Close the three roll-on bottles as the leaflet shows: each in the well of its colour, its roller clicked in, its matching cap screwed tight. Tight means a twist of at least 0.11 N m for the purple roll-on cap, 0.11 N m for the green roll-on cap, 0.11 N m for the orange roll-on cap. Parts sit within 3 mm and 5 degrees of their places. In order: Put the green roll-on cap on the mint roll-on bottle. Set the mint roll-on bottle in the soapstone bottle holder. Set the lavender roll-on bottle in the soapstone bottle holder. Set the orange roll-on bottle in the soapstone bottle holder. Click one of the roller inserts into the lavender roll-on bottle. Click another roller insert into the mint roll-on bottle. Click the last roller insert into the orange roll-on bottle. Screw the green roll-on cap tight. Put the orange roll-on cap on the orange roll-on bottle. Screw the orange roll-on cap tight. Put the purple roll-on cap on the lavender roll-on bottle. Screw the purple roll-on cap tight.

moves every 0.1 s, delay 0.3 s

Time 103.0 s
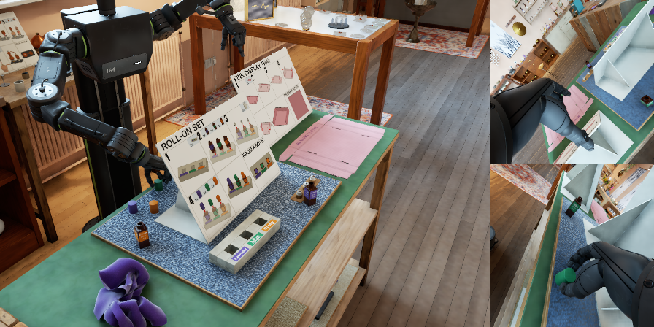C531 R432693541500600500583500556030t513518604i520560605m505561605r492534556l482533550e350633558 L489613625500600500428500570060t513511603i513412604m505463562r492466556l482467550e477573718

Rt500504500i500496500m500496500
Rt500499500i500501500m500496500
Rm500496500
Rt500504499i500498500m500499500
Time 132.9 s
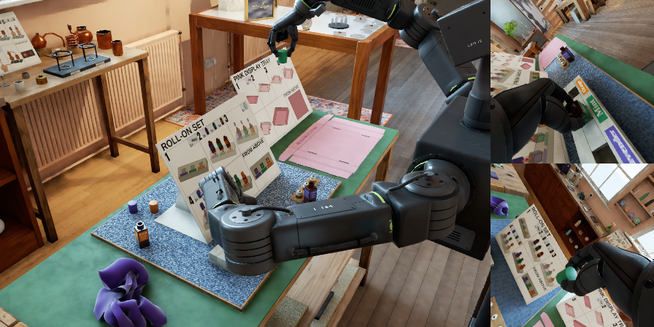C531 R526592552500600500401500512018t513523604i520554605m505554604r491536547l482535542e620573551 L502683477500600500444500417014t514480605i513444606m505462553r491464547l482465543e504619389

L501499500
Lt501489497i502513496
Lt500496499i500504499
Lt500501500i499499500
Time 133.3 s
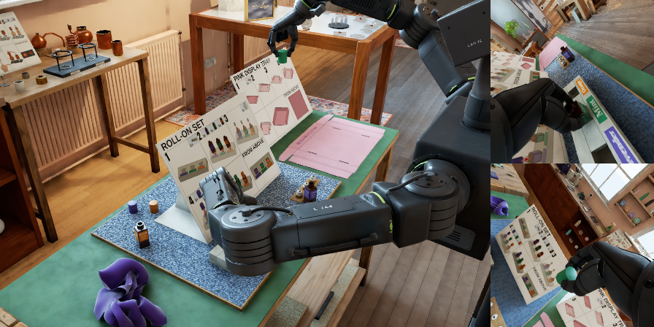C531 R526592552500600500401500512018t513523604i520554605m505554604r491536547l482535542e620573551 L502683476500600500445500416014t513479604i512444606m505462553r491464547l482465543e504619389

Li499498500
Lt500501500i500498500
Lt500502500i500498500
Li500498500
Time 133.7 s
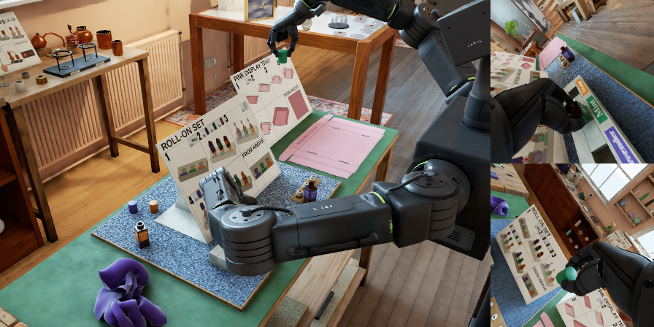C531 R526592552500600500401500512018t513523604i520554605m505554604r491536547l482535542e620573551 L502683477500600500445500416015t513481604i512443606m505462553r491464547l482465543e504619389

hold
L501499499t500502500i500496500m500501503r500500501l500501502
L501494499t500506500i500493499m500501506r500502505l500502505
L501487500t500504500m500502506r500501504l500501504
